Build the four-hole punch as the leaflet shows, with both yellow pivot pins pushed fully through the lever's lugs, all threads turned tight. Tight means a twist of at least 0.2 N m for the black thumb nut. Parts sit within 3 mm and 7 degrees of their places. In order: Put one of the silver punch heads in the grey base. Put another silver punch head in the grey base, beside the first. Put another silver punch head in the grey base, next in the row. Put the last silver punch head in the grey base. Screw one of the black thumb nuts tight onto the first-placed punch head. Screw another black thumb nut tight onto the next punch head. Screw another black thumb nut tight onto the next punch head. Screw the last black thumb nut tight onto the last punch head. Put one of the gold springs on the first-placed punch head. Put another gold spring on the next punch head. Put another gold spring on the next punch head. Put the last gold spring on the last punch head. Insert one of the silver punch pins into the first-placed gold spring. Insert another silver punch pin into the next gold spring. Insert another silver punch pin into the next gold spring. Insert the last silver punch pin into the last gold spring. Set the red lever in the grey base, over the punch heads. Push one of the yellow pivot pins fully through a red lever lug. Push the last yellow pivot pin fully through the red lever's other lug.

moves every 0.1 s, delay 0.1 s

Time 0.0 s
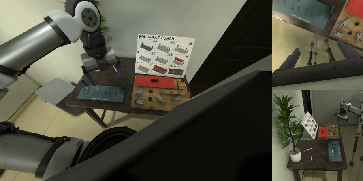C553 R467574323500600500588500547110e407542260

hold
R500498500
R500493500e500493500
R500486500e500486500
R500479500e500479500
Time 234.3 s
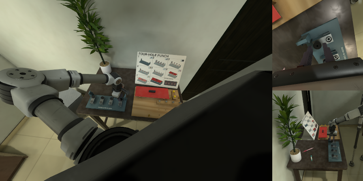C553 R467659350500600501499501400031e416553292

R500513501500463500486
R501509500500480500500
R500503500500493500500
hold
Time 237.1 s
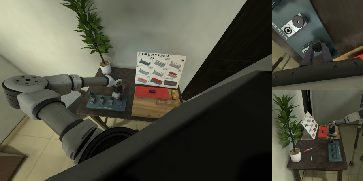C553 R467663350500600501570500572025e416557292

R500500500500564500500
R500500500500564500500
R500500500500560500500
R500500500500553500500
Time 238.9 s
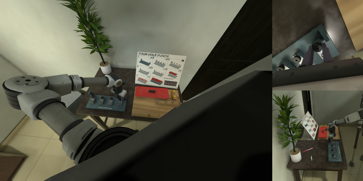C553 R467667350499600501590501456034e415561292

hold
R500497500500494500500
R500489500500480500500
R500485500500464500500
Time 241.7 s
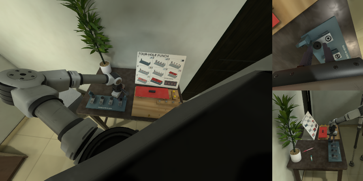C553 R467659350499600501490501401031e418551293

R500511500500451500500
R500515500500462500486
R500510500500480500500
hold
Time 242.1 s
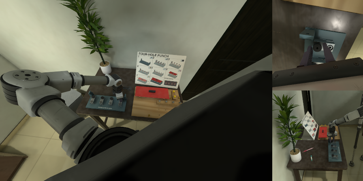C553 R467663351499600501533501406025e418553294

hold
R500500499500500500500
hold
R500500499500506500500
R500500499500520500500
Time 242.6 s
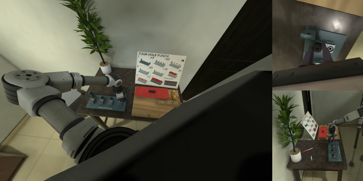C553 R467663351499600501531501405025e418553294

R500500499500536500500
R500500499500550500500
R500500499500558500500
R500500499500561500500
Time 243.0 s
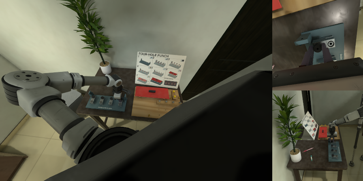C553 R467663351499600501470501405025e417554294

R500500499500562500500
R500500499500562500500
R500500499500562500500
R500500499500562500500
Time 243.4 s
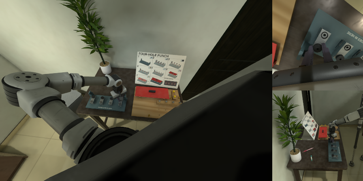C553 R467663351500600501408500460025e417555293

R500500499500562500500
R500500499500561500500
R500500499500561500500
R500500499500562500500
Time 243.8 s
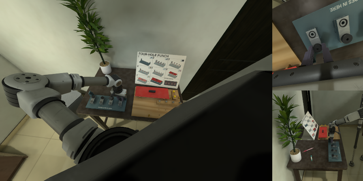C553 R467663351500600501409499542025e416555293

R500500499500562501500
R500500499500562501500
R500500499500561500500
R500500499500561500500
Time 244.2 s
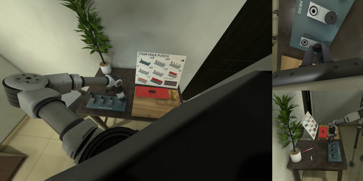C553 R467663351499600501472499596025e416556293

R500500499500560500500
R500500499500556500500
R500500499500548500500
R500500499500536500500
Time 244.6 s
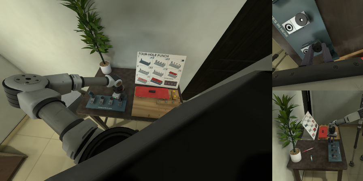C553 R467663350500600501552499585025e416556293

R500500500500526500500
R500500500500522500500
R500500500500521500500
R500500499500522500500
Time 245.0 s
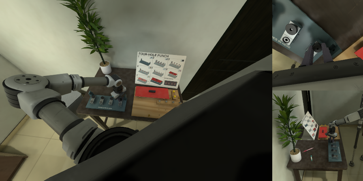C553 R467663351500600501572500569025e416556293

R500499499500519500500
R499499500500513500500
R499500500500508500500
R499500500500505500500
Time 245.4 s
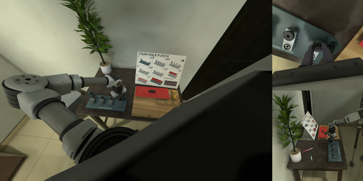C553 R467663350500600501585500553025e416556293

R500500500500505501500
R500500500500505501500
R500500500500504500500
hold
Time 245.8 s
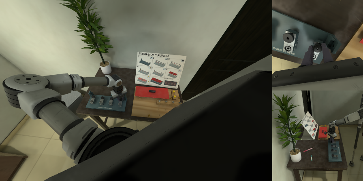C553 R467663351499600501587500549025e416556293

hold
R500500500500508500500
R500500500500514500500
R500500499500518500500
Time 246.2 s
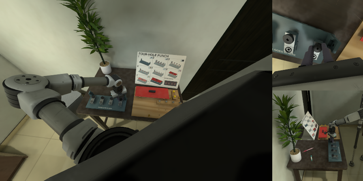C553 R467663351500600501593500538025e416556293

R500500499500517500500
R499500500500515500490
R499500500500512500500
hold
